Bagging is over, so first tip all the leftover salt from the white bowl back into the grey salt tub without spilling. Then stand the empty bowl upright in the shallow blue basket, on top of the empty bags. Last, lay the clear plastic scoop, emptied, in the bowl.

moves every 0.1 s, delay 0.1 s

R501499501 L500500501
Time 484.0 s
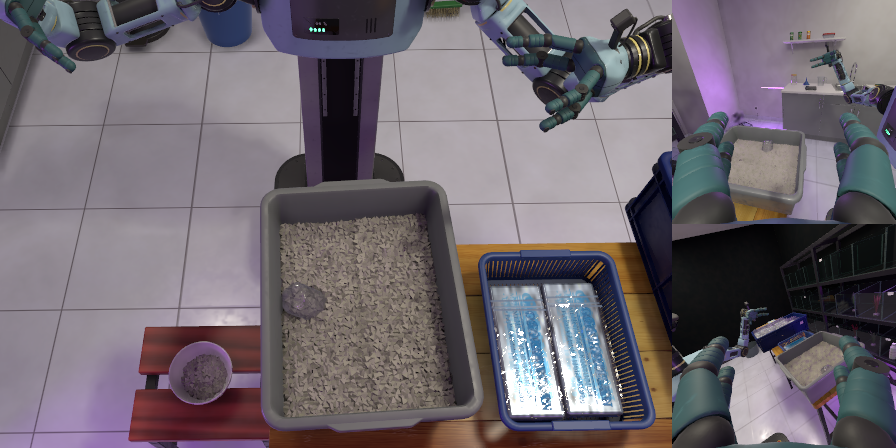C561 R414650414592507461461530413112t519434631i519566631m481566631r481434631e383710473 L573666397403507476476503597111t519566631i519434631m481434631r481566631e615725452

R500501501 L500502501
R500507501e500507500 L501507501e500507500
R500515502e500515500 L501514502e500515500
R501523502e500523500 L501522501e500523500
R501529501e501529500 L500529501e499528501
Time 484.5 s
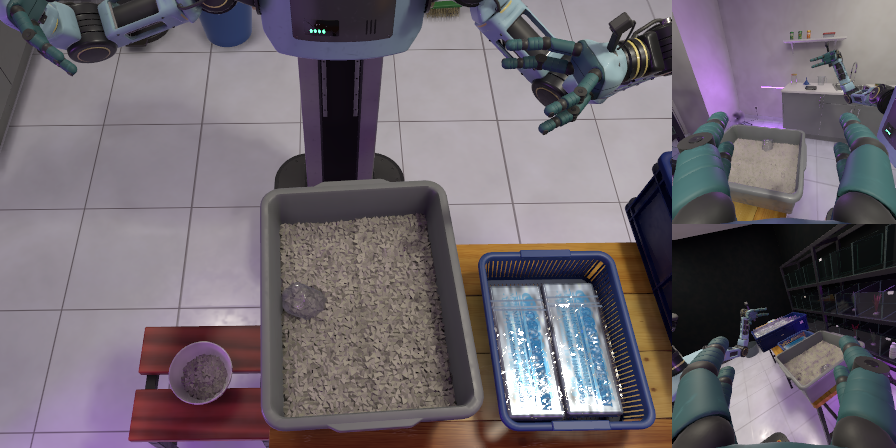C561 R414653414592507461461530413112t519434631i519566631m481566631r481434631e383712473 L573668397403507476476503597111t519566631i519434631m481434631r481566631e615727452

R501531501e501531499 L500531501e499530501
R500530501e501530499 L500531501e499530501
R500528502e500528500 L500528502e500528500
R500528502e500528500 L500528502e500528500
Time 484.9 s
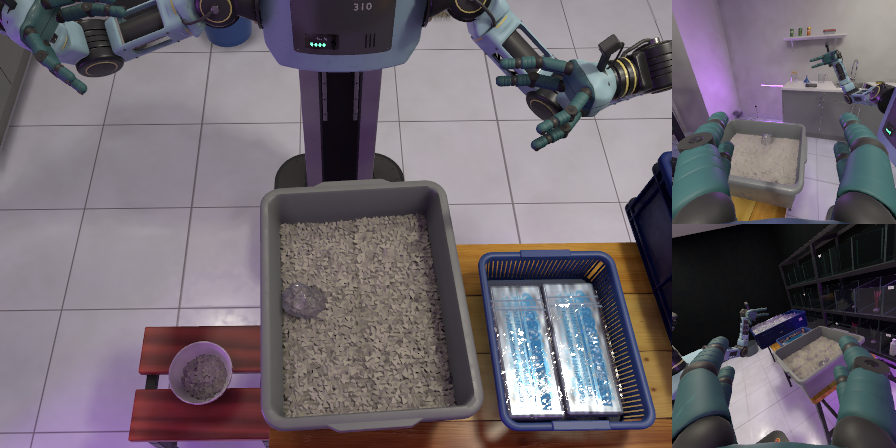C561 R414663414592507461461530413112t519434631i519566631m481566631r481434631e384722473 L573678397403507476476503597111t519566631i519434631m481434631r481566631e615737453

R501527502e500527500 L501527502e500528500
R501527501e500527500 L501528501e500528500
R501527501e500527500 L501527501e500527499
R500527501e500527500 L500527501e500527499
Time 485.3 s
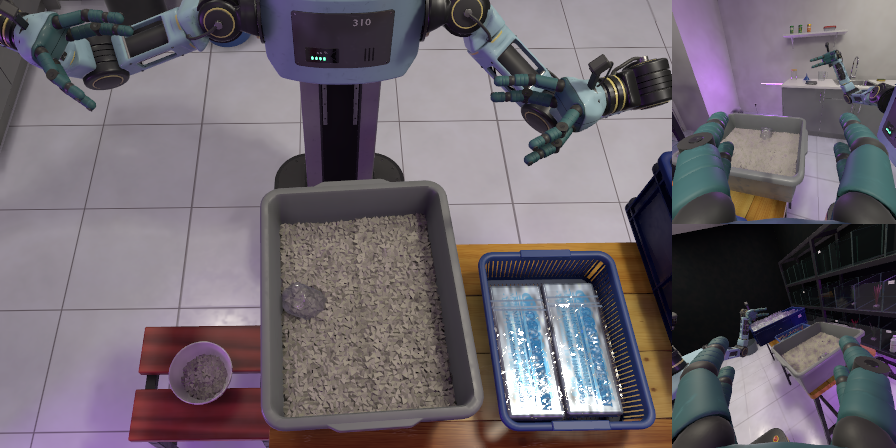C561 R414672414592507461461530413112t519434631i519566631m481566631r481434631e384731473 L573688397403507476476503597111t519566631i519434631m481434631r481566631e615746453

R500526501e500527500 L500526501e500527499
R500523501e499524500 L500524501e501525498
R501518501e498518501 L500518501e502520497
hold
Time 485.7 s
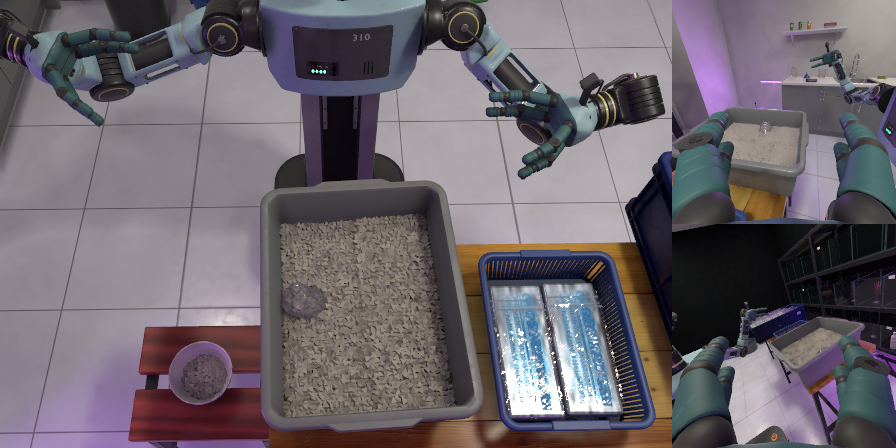C561 R414681414592507461461530413112t519434631i519566631m481566631r481434631e383740473 L573697397403507476476503597111t519566631i519434631m481434631r481566631e615755453

hold
R500501502
hold
hold
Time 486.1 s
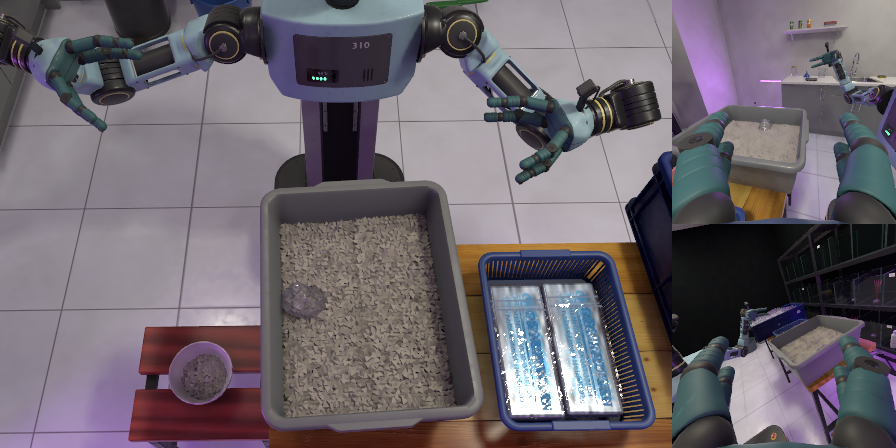C561 R414683414592507461461530413112t519434631i519566631m481566631r481434631e383743473 L573699397403507476476503597111t519566631i519434631m481434631r481566631e615758452

hold
R500507498501502500500t500512500i500488500m500488500r500512500
R499515495503504501500
R498529489506508502500t500511499i500489499m500489499r500511499
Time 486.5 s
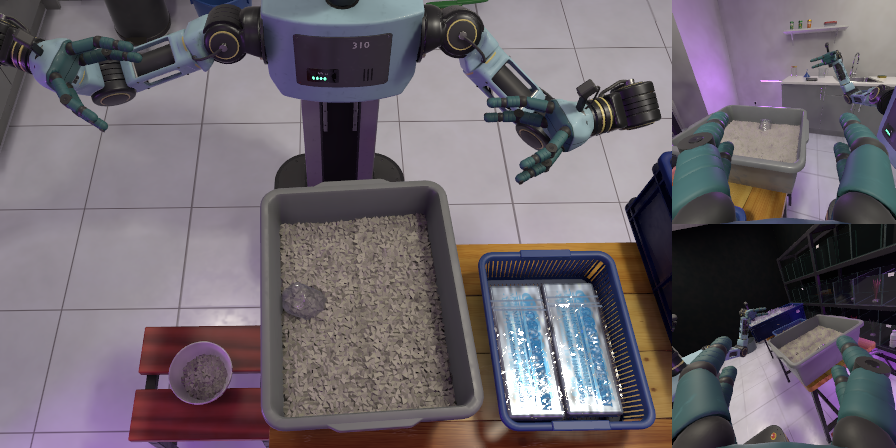C561 R414685414592507460460531414103t519441632i519560632m481560632r481440632e383743473 L573699397403507476476503597111t519566631i519434631m481434631r481566631e615758452

R498540485508511502500t500510499i500490499m500490499r500510499
R497551480511514503500t500512500i500489500m500489500r500511500
R496557477512516503500t500513500i500488500m500488500r500512500
R495561476513517504500t500513500i500488500m500488500r500512500
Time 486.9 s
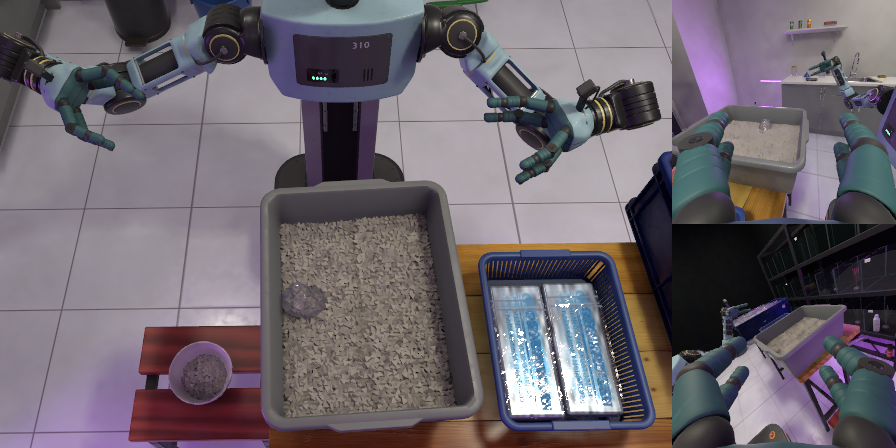C561 R413699408586513450449538423075t519455631i519547631m481547631r481453631e386751475 L573699397403507476476503597111t519566631i519434631m481434631r481566631e615758452

R495563476513518504500t500512500i500488500m500488500r500512500
R496563475514518504500t500512500i500488500m500488500r500512500
R496563475514518504500t500511500i500488500m500488500r500512500
R496563475514517504500t500505500i500489500m500489500r500511500
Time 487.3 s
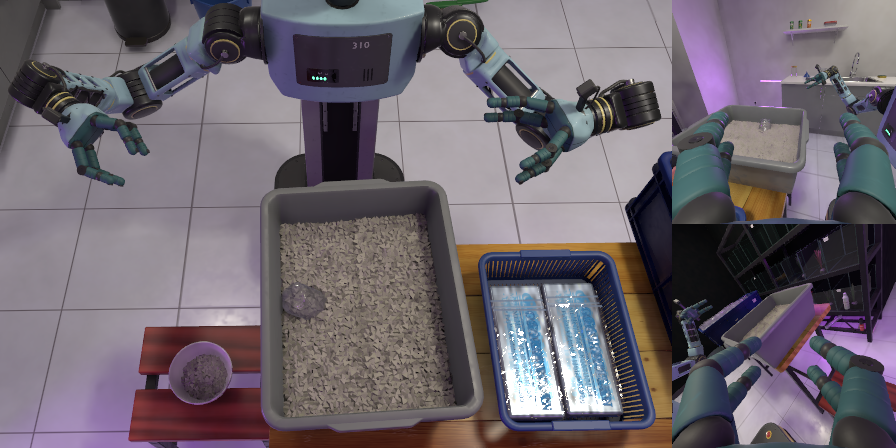C561 R411720399574525437434547441046t519471631i519533631m481533631r481467631e391762480 L573699397403507476476503597111t519566631i519434631m481434631r481566631e615758452

R496563475513517504500t500504500i500495500m500495500r500505500
R496563475513517504500t500501500
R496563475513518504500t500507499i500491498m500491498r500509498
R496563475513518504500t500501500i500498500m500498500r500502500
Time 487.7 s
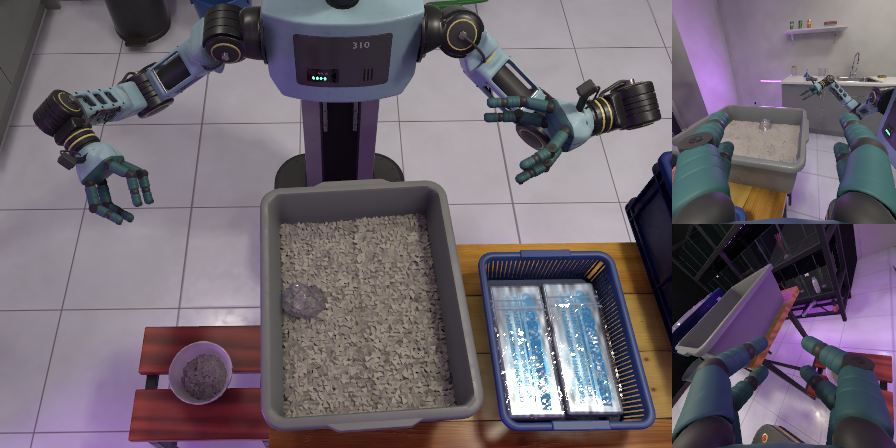C561 R409741389559537429423552463034t519476631i519526631m481526631r481474631e395767485 L573699397403507476476503597111t519566631i519434631m481434631r481566631e615758452

R497563475513518504500t500506498i500490497m500490497r500510497
R497563476513518504500t500498501i500501501m500501501r500499501
R497563476513518504500t500498501i500502501m500502501r500498501
R498564477513517503500
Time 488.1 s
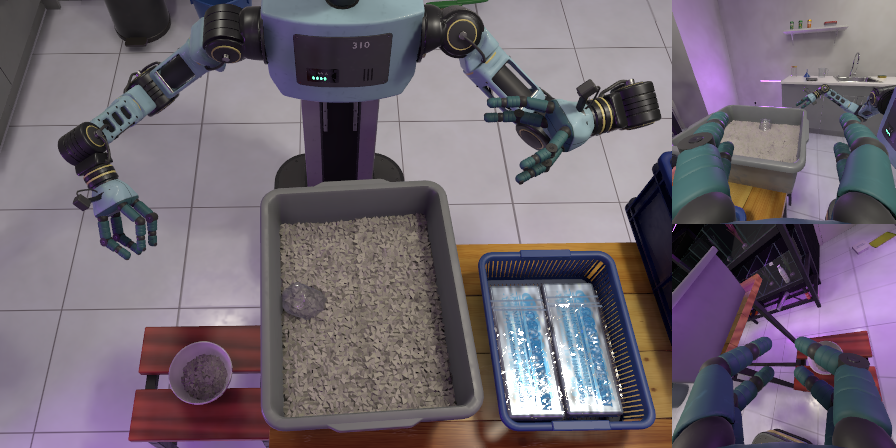C561 R407763381543551425416553487025t519479631i519520630m481520630r481480630e397769489 L573699397403507476476503597111t519566631i519434631m481434631r481566631e615758452

R498564478513517503500
R499565479513517503500
R500565479512517504500
R501566481512516504500
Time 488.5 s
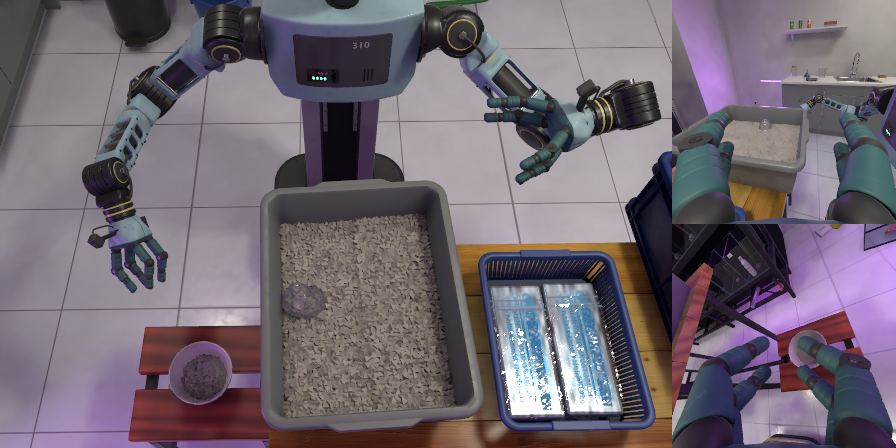C561 R406785373527563427414550511029t519477631i519523631m481523631r481477631e398770487 L573699397403507476476503597111t519566631i519434631m481434631r481566631e615758452

R502566483511515504500
R503567486511515503500e519517480
R505567488510514503500e524519479
R506568490510513503500e527520479
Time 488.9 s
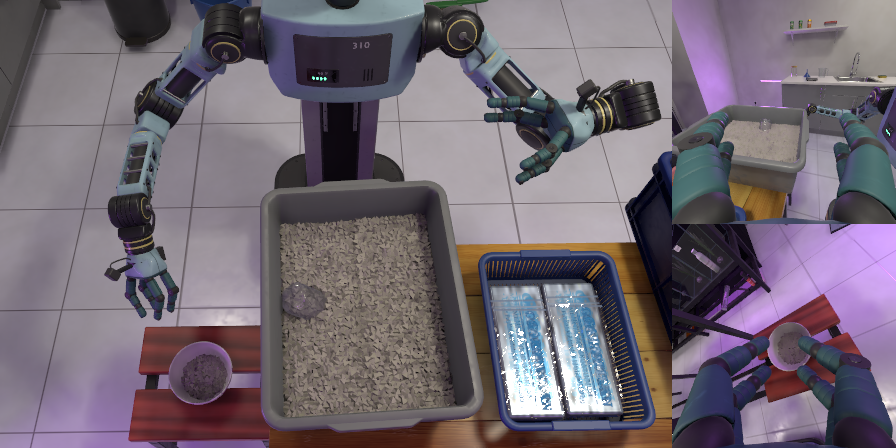C561 R406808367513573433417545532029t519477631i519523631m481523631r481477631e401773481 L573699397403507476476503597111t519566631i519434631m481434631r481566631e615758452

R508567492509513503500
R508564493508512503500
R508558494507511503500
R506546496506508502500
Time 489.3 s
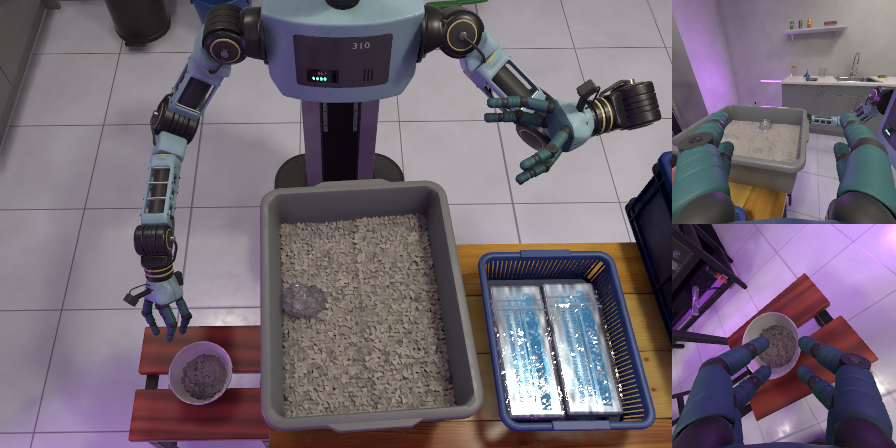C561 R408830364502580440421538548029t519477631i519523631m481523631r481477631e410779475 L573699397403507476476503597111t519566631i519434631m481434631r481566631e615758452

R504533497505506502500
R502519499503504501500
hold
hold
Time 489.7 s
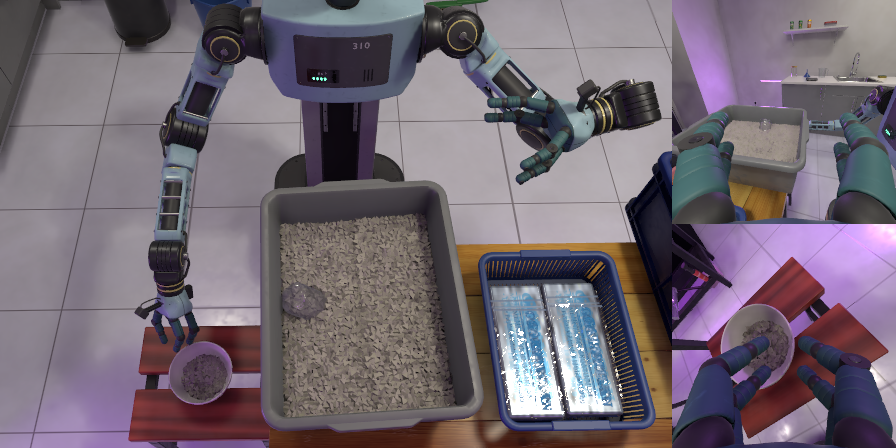C561 R409841363497583444424534555029t519477631i519523631m481523631r481477631e415782470 L573699397403507476476503597111t519566631i519434631m481434631r481566631e615758452

R500500500
hold
hold
R500507500
R500514499
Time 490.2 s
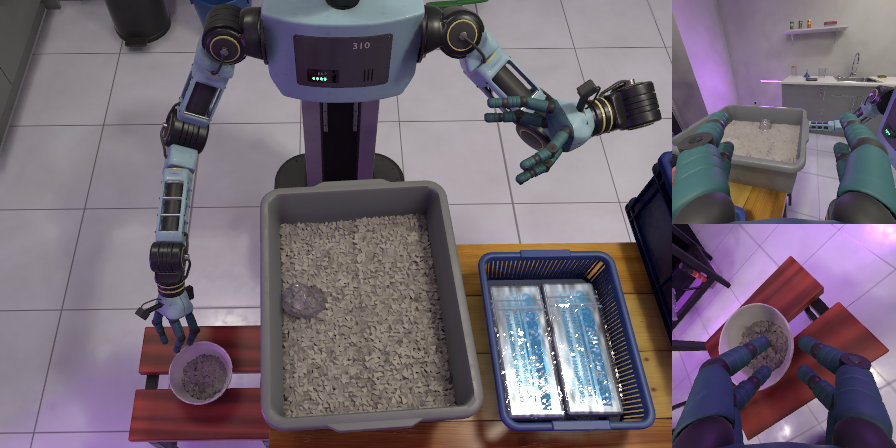C561 R409842363496583444424534556029t519477631i519523631m481523631r481477631e416782469 L573699397403507476476503597111t519566631i519434631m481434631r481566631e615758452

R500524498
R499529496
R499530494
R499527492t500505500i500495500m500495500r500505500
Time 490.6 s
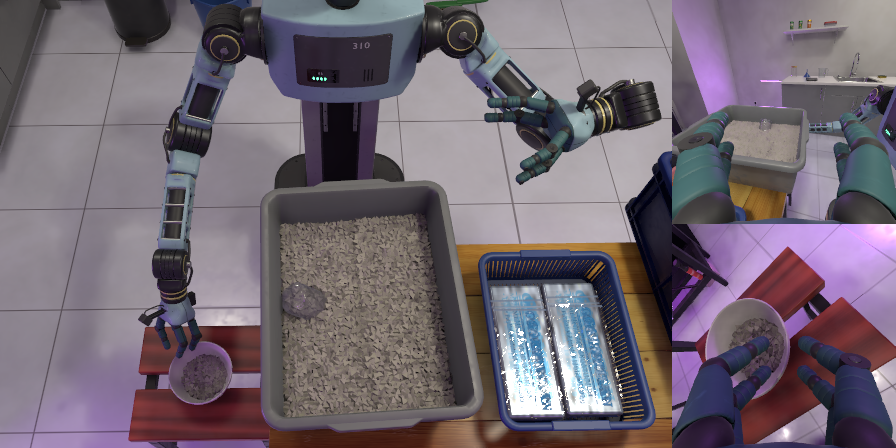C561 R409850362497583444424534556029t519477631i519523631m481523631r481477631e418782466 L573699397403507476476503597111t519566631i519434631m481434631r481566631e615758452

R499522490t500508498i500488497m500488497r500512497
R500517491t500503500i500496500m500496500r500504500
R500511494t500510497i500486495m500486495r500514495
Rt500499501i500503501m500503501r500497501
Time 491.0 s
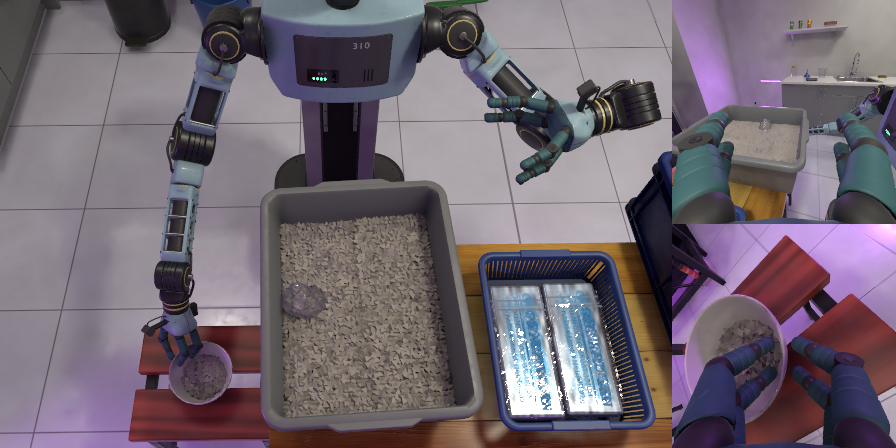C561 R409857359497583444424534556016t519483631i519515630m481515630r481485630e421781460 L573699397403507476476503597111t519566631i519434631m481434631r481566631e615758452

hold
Rt500502501i500500502m500500502r500496502
Ri500497501m500497501r500498501
Rt500505500
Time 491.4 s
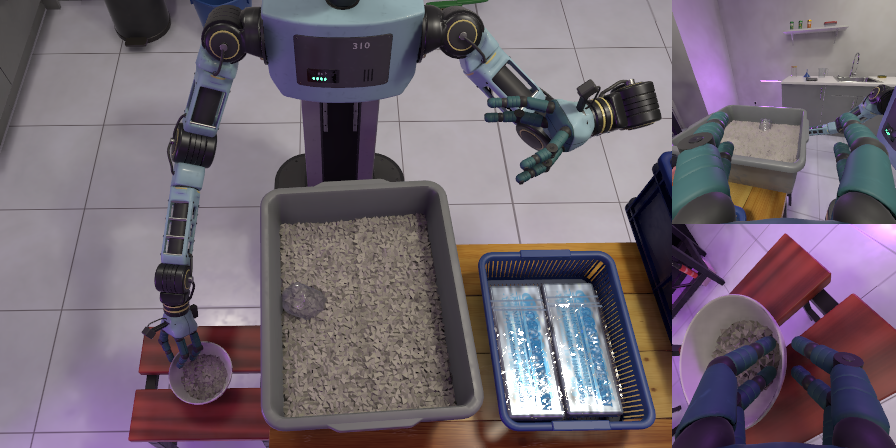C561 R409858358496583444424534556013t519486631i519515631m481515631r481483631e422781458 L573699397403507476476503597111t519566631i519434631m481434631r481566631e615758452

Rt500505500i500495500m500495500
Rt500501500i500495500m500495500
Rt500499500i500495500m500495500
Ri500495500m500495500
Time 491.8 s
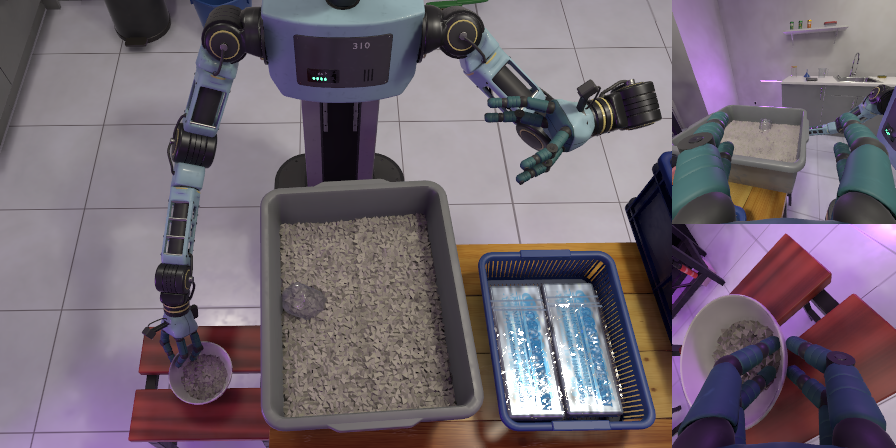C561 R409858358496583444424534556004t519488631i519508631m481508631r481483631e422781458 L573699397403507476476503597111t519566631i519434631m481434631r481566631e615758452

Rt500506498i500493497m500493497r500508498
R500499500t500518492i500479487m500478487r500524489
Rt500526485i500468476m500467475r500536478
Rt500528482i500465472m500465471r500534476
Rt500525485i500467475m500468476r500530480
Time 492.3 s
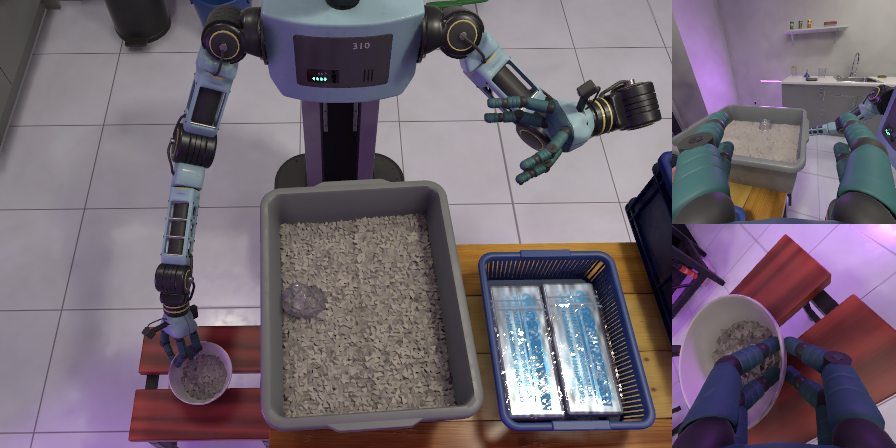C561 R409858358496583444424534556000t519491630i519506630m481505630r481490629e422781458 L573699397403507476476503597111t519566631i519434631m481434631r481566631e615758452

Rt500519490i500474483m500476484r500522488
hold
Rt500521488i500472481m500474482r500524486
Rt500523486i500469477m500471478r500528482
